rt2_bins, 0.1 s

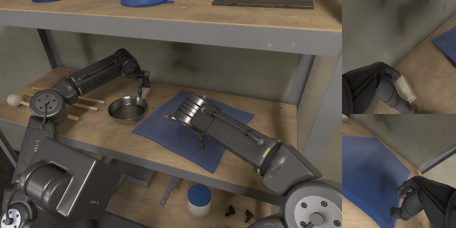R 420 -158 60, 0 0 -100, 97 -26 0, 32, tips 12 17 104, 18 62 105, 3 62 105, -10 62 102, -23 64 92. L 683 187 24, 0 1 -100, -100 -9 0, 76, tips 13 6 104, 17 -81 107, 3 -85 105, -10 -85 102, -23 -82 89. Camera -87 -274 558, 73 32 -60, 37 -93 -5

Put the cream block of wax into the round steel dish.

0 128 128 128 128 128 128 154 128 128 128 128 128 128 128 128 128 128 128 128 128 128 128 128 128 127 128 128 128 12 128 128 128 128 128 128 128 128 128 128 128 128 128 128 128
